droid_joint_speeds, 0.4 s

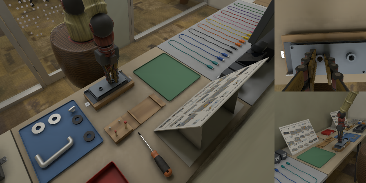R joints 23 -6 39 115 0 31 -11, 391 -151 899, 0 0 -100, -21 -98 0, 18. Torso joints 192. Base. Camera 826 -517 1479, -39 50 -77, 80 60 -1

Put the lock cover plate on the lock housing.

[0.00, -0.01, 0.02, 0.02, -0.02, -0.07, 0.01, 0.93, 0.000, 0.000, 0.000, 0.000]
